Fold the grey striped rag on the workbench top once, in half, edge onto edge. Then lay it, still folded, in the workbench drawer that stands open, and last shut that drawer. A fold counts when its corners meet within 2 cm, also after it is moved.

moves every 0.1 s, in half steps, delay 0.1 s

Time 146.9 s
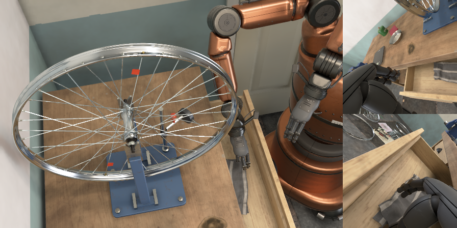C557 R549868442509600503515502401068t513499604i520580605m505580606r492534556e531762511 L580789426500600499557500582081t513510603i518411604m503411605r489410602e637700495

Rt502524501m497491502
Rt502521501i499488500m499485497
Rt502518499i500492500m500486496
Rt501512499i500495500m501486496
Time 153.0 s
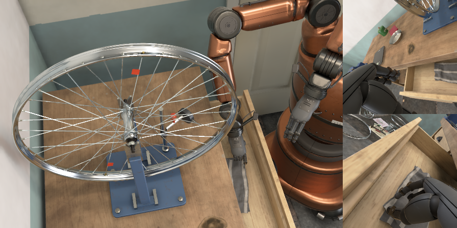C557 R549871444517598508505507400002t516532605i517564605m504530561r492534556e532763509 L580789426500600499557500582081t513510603i518411604m503411605r489410602e637700495

R504508502492518493500
R505510504490520490500
R505512504490522490500
R503516500492518493500
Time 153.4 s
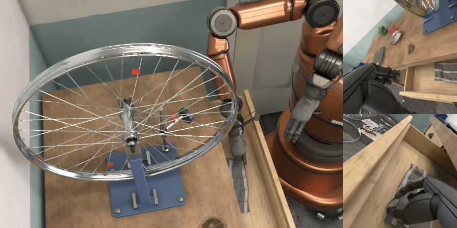C557 R550874444524597498490501400002t516532605i517565605m504530561r492534556e530773521 L580789426500600499557500582081t513510603i518411604m503411605r489410602e637700495

R503518500495510496500e504544535
R502518499496504498500
R500518500
R501512502
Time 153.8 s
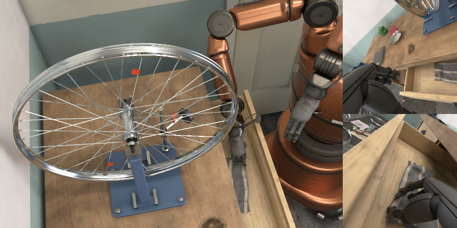C557 R551877444525597495486498401002t516532605i517565605m504530561r492534556e531779525 L580789426500600499557501582081t513510603i518411604m503411605r489410602e637699495

hold
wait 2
Ri501497501
hold
hold
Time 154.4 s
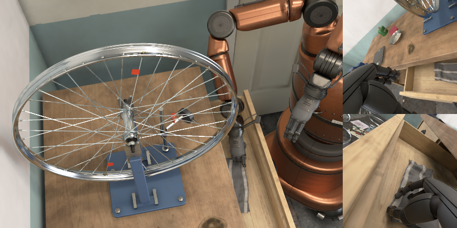C557 R550878444525597494486498401001t516533604i518563606m504530561r492534556e531781525 L580789426500600499557501582081t513510603i518411604m503411605r489410602e637699495

Ri500495500
Ri499495500
Ri499494499
Ri499494499
hold
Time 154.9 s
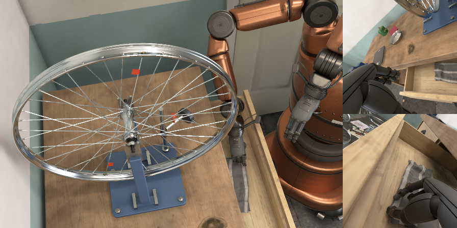C557 R551878444525597494486498401000t516533604i518558606m504530561r492534556e531781526 L580789426500600499557501582081t513510603i518411604m503411605r489410602e637699495

hold
hold
Ri500497500
Ri501493498
Ri501493498
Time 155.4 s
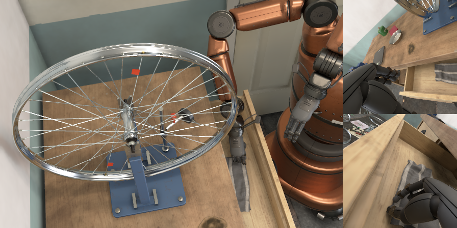C557 R551878444525597494486498401000t516533604i517555605m504530561r492534556e531781526 L580789426500600499557501582081t513510603i518411604m503411605r489410602e637699495

Ri500493498
Ri500493497
Ri499493497
Ri499493497
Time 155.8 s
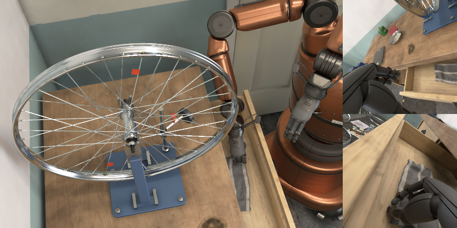C557 R551878444525597494486498401000t516533604i518546603m504530561r492534556e531781525 L580789426500600499557501582081t513510603i518411604m503411605r489410602e637699495

Ri499493497
Ri500493497
hold
Ri500494497
Ri499494496
R501502502i499494496
R501494502
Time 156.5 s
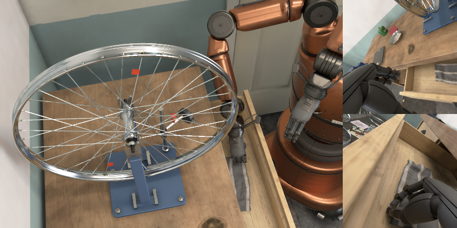C557 R551878444525597494486498401000t516532605i518541600m504530561r492534556e531781525 L580789426500600499557500582081t513510603i518411604m503411605r489410602e637699495

R500484503i499494496
R500478500t500501500i499494496
R500478500
R501486502i499494496
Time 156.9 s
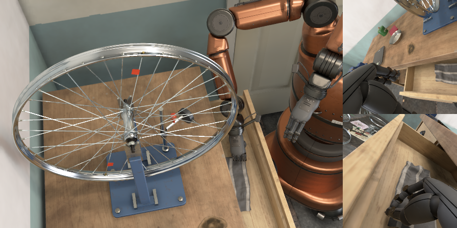C557 R550875444525597494486498401000t515530605i517538598m504530561r492534556e531778526 L580789426500600499557500582081t513510603i518411604m503411605r489410602e637699495

hold
hold
hold
R498510491
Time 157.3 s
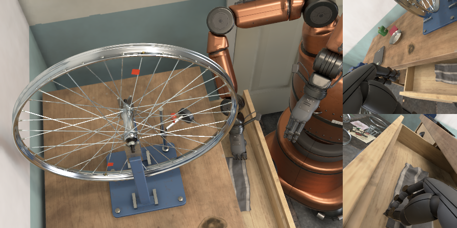C557 R551873445525597495486498401000t515529606i518536597m504530561r492534556e530776526 L580789426500600499557500582081t513510603i518411604m503411605r489410602e637699495

R498520484
R499520488
R499516496
R502510499
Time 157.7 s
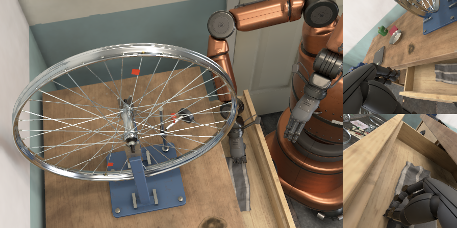C557 R550877442526597495486498401000t515529606i518536597m504530561r492534556e531779523 L580789426500600499557500582081t513510603i518411604m503411605r489410602e637699495

hold
hold
R501502504
R499502508
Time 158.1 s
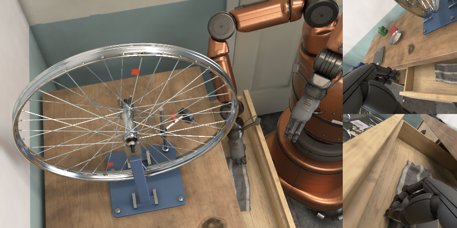C557 R550877442526597495486498401000t515529605i518536597m504530561r492534556e531780523 L580789426500600499557500582081t513510603i518411604m503411605r489410602e637699495

R499502511
R499502511
R499502511
R497502510
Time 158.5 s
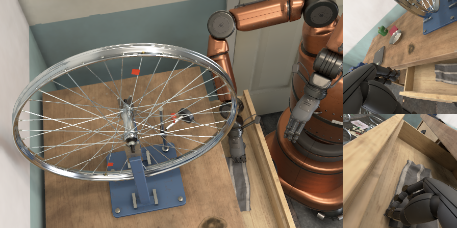C557 R550878444526597495486498401000t516529605i518536597m504530561r492534556e531780524 L580789426500600499557500582081t513510603i518411604m503411605r489410602e637699495

R498502507
hold
hold
hold
R499502506
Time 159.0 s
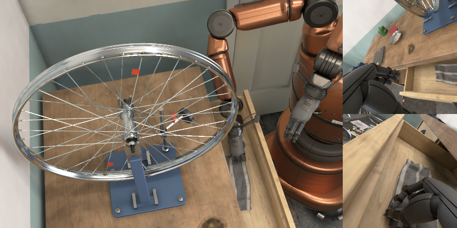C557 R550878445526597494486498401000t516529605i518536597m504530561r492534556e531780526 L580789426500600499557500582081t513510603i518411604m503411605r489410602e637699495

R496502508
R493502511
R493502511
R495502509
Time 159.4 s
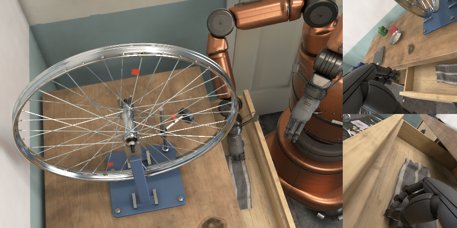C557 R549878446526597494486498401000t516529605i518536597m504530561r492534556e531779526 L580789426500600499557500582081t513510603i518411604m503411605r489410602e637699495

R495502509
R493502511
R492502509
R495502506
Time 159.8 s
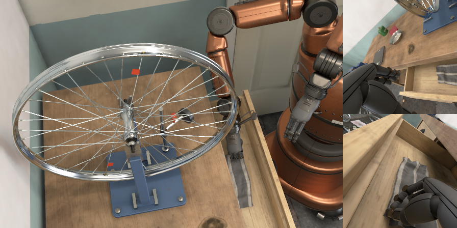C557 R547878448526596494486498401000t516529605i518536597m504530561r492534556e531778528 L580789426500600499557500582081t513510603i518411604m503411605r489410602e637699495

hold
hold
R500488503
R501474502501502502500
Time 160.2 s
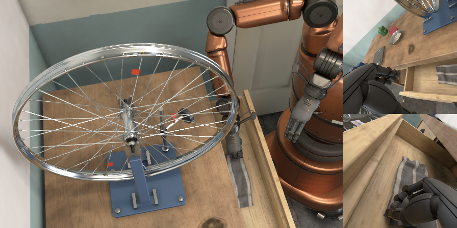C557 R547877448526597495486498401000t516529606i518536597m504530561r492534556e531778528 L580789426500600499557500582081t513510603i518411604m503411605r489410602e637699495

R503464498502504506500i499496497
R506464495503506510500
R505468494503506510500e499486511
R504472495503506508500e499490506
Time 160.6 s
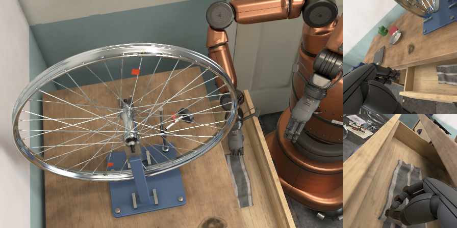C557 R548870448520598495482499402000t515529606i517536597m504530561r492534556e530774530 L580789426500600499557500582081t513510603i518411604m503411605r489410602e637699495

R503484498504504505500
hold
Ri500496497
hold
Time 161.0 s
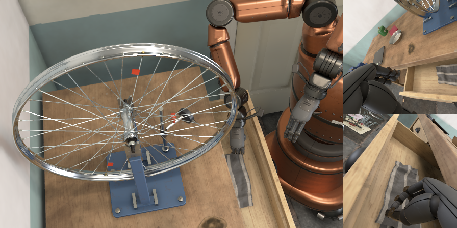C557 R548867447517598497480500402000t515529606i517536597m504530561r492534556e530772530 L580789426500600499557500582081t513510603i518411604m503411605r489410602e637700495

R500496500t498495499i502514507m500500514
R504486495503506500500i503519509m500523543
R509474488506512501500t498495499i503517507m500525542
R512458483510520500500i503510503m501524528
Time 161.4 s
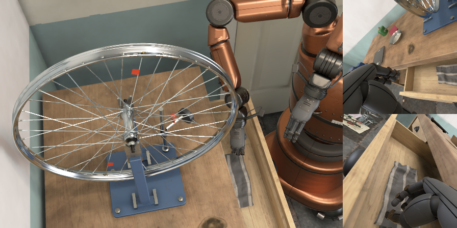C557 R549866447517598498477502403004t514525605i518549604m504535589r492534556e530771530 L580789426500600499557500582081t513510603i518411604m503411605r489410602e637699495

R514448479512526499500m501513508e499466476
R516444478512526499500e501464472 Le500498500
R515448481513526500500e501460469
R512458483510520500500e504468466
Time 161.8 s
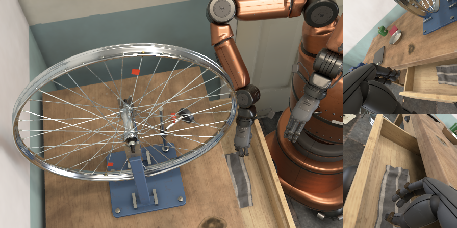C557 R552854442518598502460510409019t513523604i520555605m505555605r492534556e530764525 L580789426500600499557501582081t513510603i518411604m503411605r489410602e637699495

R507470487507514499500e503474478
R504486495
hold
hold
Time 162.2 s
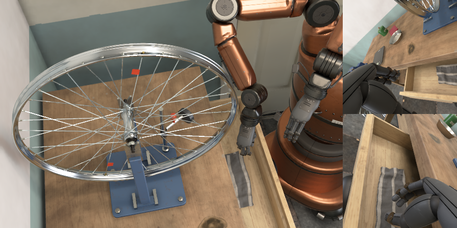C557 R553849440519598505452514414019t513523604i520555605m505556605r492534556e530758520 L580789426500600499557500582081t513510603i518411604m503411605r489410602e637699494

hold
R517498499498508504500
R534498499495516509500
R549496498489520516500
R556496497488526520500e505566471
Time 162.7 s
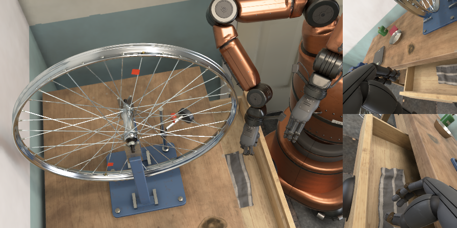C557 R557849440516599502446511416019t513523604i520555605m505556605r492534556e530762519 L580789426500600499557500582081t513510603i518411604m503411605r489410602e637699494

R561494491489528521500e511570449
R562494485490530520500e522568424
R561494468493532518500e535562402
R560498451497534512500e551558387
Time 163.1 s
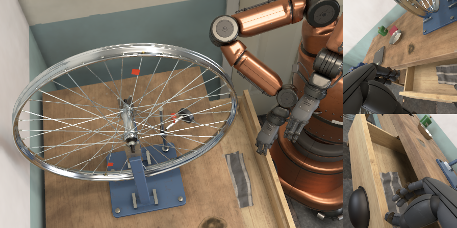C557 R569848438501600492430495429019t513523604i520555605m505556605r492534556e533776508 L580789426500600499557500582081t513510603i518411604m503411605r489410602e637699495

R560498433500536510500e566554383
R558502425503536508500e578528379
R552522424503532508500e586504383
R543546428503526508500e589492396
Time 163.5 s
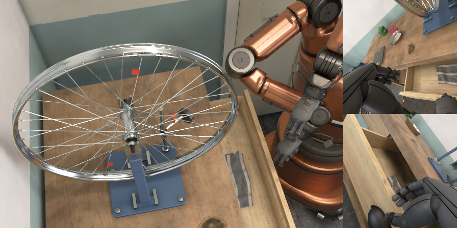C557 R584849422491599493412489453019t513523604i520555605m505556605r492534556e551786476 L580789426500600499557500582081t513510603i518411604m503411605r489410602e637699495

R528572445501514507500e576502426
R513586465498504507500
R500576477496502505500
R493554485497500502500
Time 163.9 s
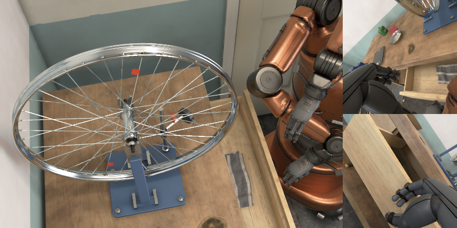C557 R589863412485599495409485462019t513523604i520555605m505556605r492534556e563788466 L580789426500600499557500582081t513510603i518411604m503411605r489410602e637699495

R487528490497498502500
R479510493
R474502495498500504500
R465502494499502506500
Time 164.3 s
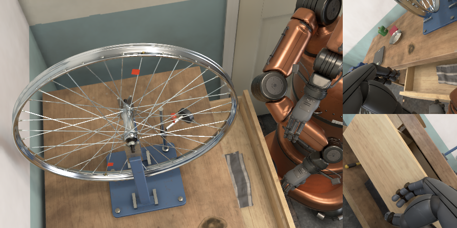C557 R587870409483598493409482462019t513523604i520555605m505554605r492534556e566792465 L580789426500600499557501582081t513510603i518411604m503411605r489410602e637699495

R459502493498500507500
R453500491495500509500m500502500
R441500490493500513500e487502510
R433502489492500519500m500503501e490504510
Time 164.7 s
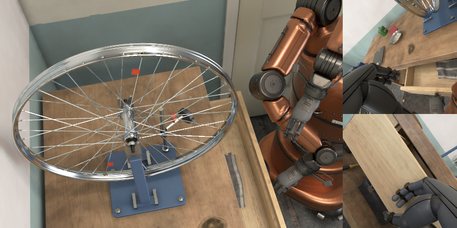C557 R577871407476597490411474463018t513523604i520555605m505554605r492534556e563791467 L580789426500600499557500582081t513510603i518411604m503411605r489410602e637699495

R430502488490500520500m500504501e493504508
R430502488490500520500m500504501
R430504488493500521500
R430504488492500522500m500504500
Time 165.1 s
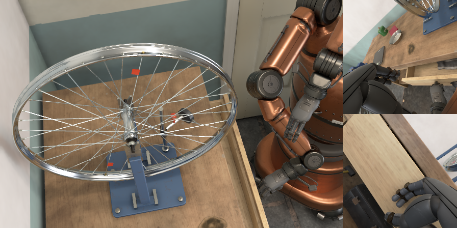C557 R563871405464592484415460465019t513523604i520555605m505555605r492534556e563792468 L580789426500600499557501582081t513510603i518411604m503411605r489410602e637699494

R432502487490500520500
R433502489490500520500
R435502487492500519500m500504501
R440504488492500516500
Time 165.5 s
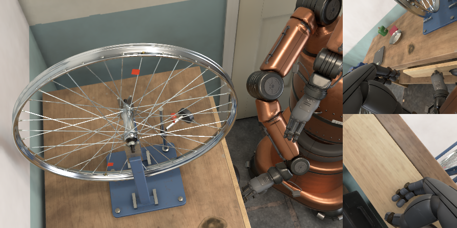C557 R548872402449584479423445468019t513523604i520555605m505555604r492534556e563794468 L580789426500600499557500582081t513510603i518411604m503411605r489410602e637699494

R455502492496500511500m500504502
R468500495498500507500
R476500496498500504500m500500501
R478500497498500504500
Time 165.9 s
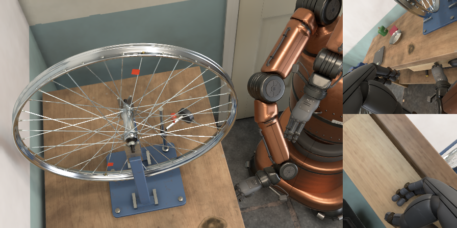C557 R537872400442578476428437470020t513523604i520555605m505558606r492534556e565797469 L580789426500600499557500582081t513510603i518411604m503411605r489410602e637699494

R476502496
R475502497498500501500
R475502497498500501500m500501500
R476500496500500503500
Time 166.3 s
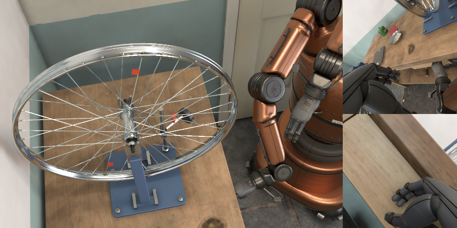C557 R532872399440576475430435471020t513523604i520555605m505556606r492534556e565798469 L580789426500600499557500582081t513510603i518411604m503411605r489410602e637699494

R478500494500500503500m500499499
R481500495
R485500497498500501500
Rm500505502
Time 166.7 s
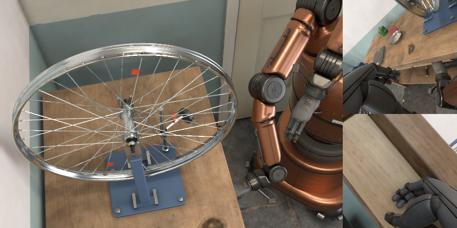C557 R528872398439575475431434471017t513523604i520555605m505551604r492534556e566799469 L581789426500600499557501582081t513510603i518411604m503411605r489410602e637699494

R490502500m500508503
Rm500509503
R494502502t500494500i500506500m500517503
R509500505502500496500t500486500i500514500m500526503
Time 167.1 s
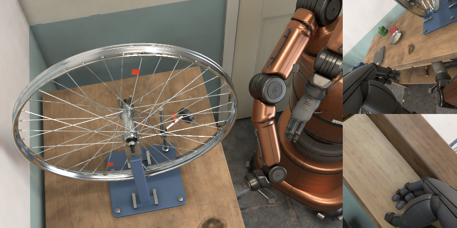C557 R528872398438574474432433471017t513523605i520555605m505549603r492534556e566799469 L581789426500600499557501582081t513510603i518411604m503411605r489410602e637699494

R527496512502498493500m500529502
R546492517504498492500m500528499e479482506
R563492519504498489500m500518498
R572492520504496489500m500498500
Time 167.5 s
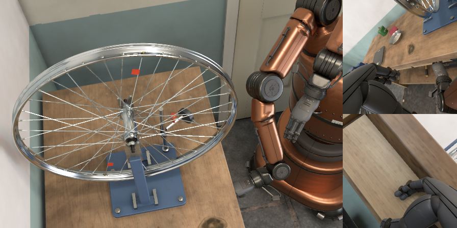C557 R535872401442578475429437469052t513510605i520569605m505580605r492534556e562796470 L580789426500600499558500582081t513510603i518411604m503411605r489410602e637699495

R570492522505496491500m500489501
R569492520505498491500m500487501
R566492520504498489500m500492500
R555494515504498492500
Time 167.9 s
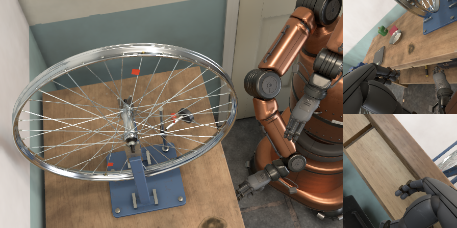C557 R551870405449583476425444465049t513509604i520569605m505572605r492534556e561792469 L580789426500600499557500582081t513510603i518411604m503411605r489410602e637699495

R539496511504498495500
R519498505
R507500502
hold
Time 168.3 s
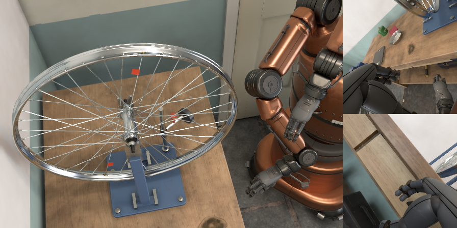C557 R558870407452585477424447463048t513509604i520569605m505570605r492534556e562792469 L580789426500600499557500582081t513510603i518411604m503411605r489410602e637699495

hold
hold
hold
hold
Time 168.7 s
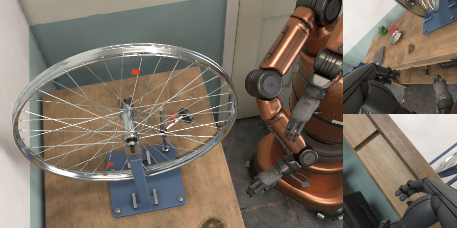C557 R558870407452585477424447463048t513509604i520569605m505570605r492534556e562792468 L580789426500600499557500582081t513510603i518411604m503411605r489410602e637699495

hold
hold
hold
hold
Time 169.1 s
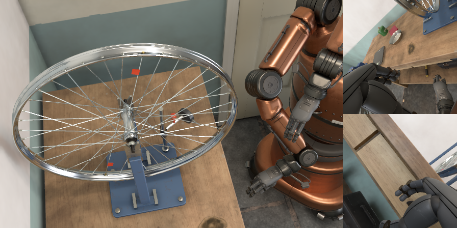C557 R558870407452585477424447463048t513509604i520569605m505570605r492534556e562792468 L580789426500600499557500582081t513510603i518411604m503411605r489410602e637699495

done
